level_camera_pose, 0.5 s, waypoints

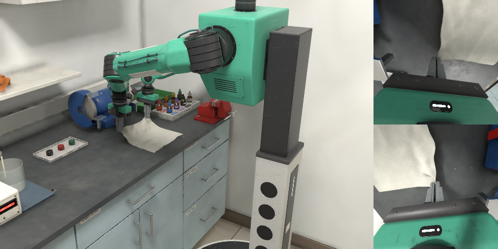R -202 774 1922, -5 100 -8, -85 1 53, 2. L -318 770 1740, -5 100 -8, 84 0 -54, 2. Base. Camera 832, 0 39 92, 100 -1 0
R450693730495600492415501553002 L420693685495600492584500446002 B500500500

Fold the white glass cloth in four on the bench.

R449694731495600492415500553000 L420693685495600492584500446000
